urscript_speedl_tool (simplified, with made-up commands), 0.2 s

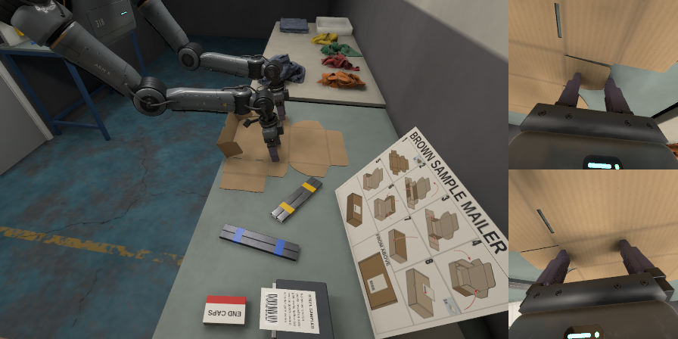R 89 597 742, 26 96 -3, 13 0 99, 94. L 134 592 998, 25 96 -10, 13 7 99, 45. Base. Camera 1394, 0 69 73, 100 0 0

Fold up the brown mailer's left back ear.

right: speedl(in_tool([0.000, 0.000, 0.000, 0.00, 0.00, 0.00]), a=5)
right: rq_move(0)
left: speedl(in_tool([-0.019, -0.021, -0.071, 0.01, -0.01, -0.01]), a=5)
left: rq_move(137)
set_base([0.000, 0.000, 0.00])
